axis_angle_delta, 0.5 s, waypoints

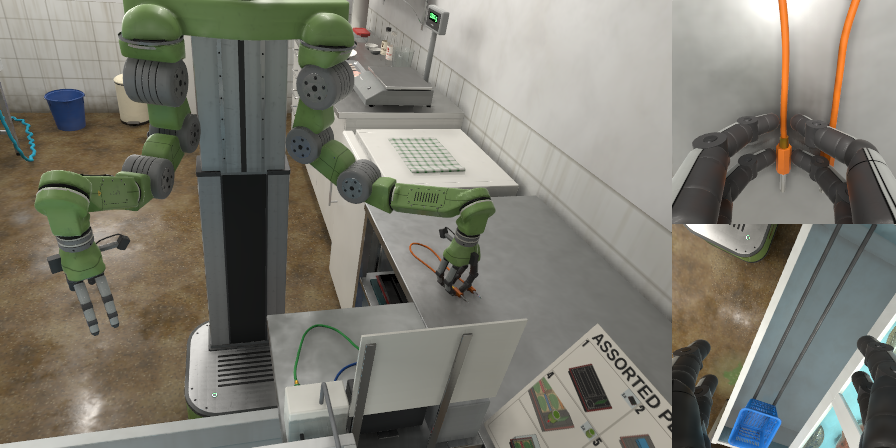R 442 -328 981, 0 0 -100, 90 44 0, 126, tips 18 -74 147, 18 74 147, -18 74 147, -18 -74 147. L 353 529 865, 0 1 -100, -27 96 0, 9, tips 18 13 147, 18 -12 147, -18 -15 147, -18 15 147. Base. Camera 1242 -55 1694, -80 22 -55, 21 97 8

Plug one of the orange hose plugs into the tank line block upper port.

right position: 0.0 0.0 0.0; index: 0.0 0.0 0.0; middle: 0.0 0.0 0.0; ring: 0.0 0.0 0.0
left position: 0.0 0.0 -0.1; rotation: 0.64 0.32 -0.70 0.1; gripper: 0.0; thumb: 0.0 -2.5 -1.3; index: 0.0 3.5 -2.0; middle: 0.0 3.4 -1.9; ring: 0.0 -3.3 -1.9
base: 0.0 0.0 0.0
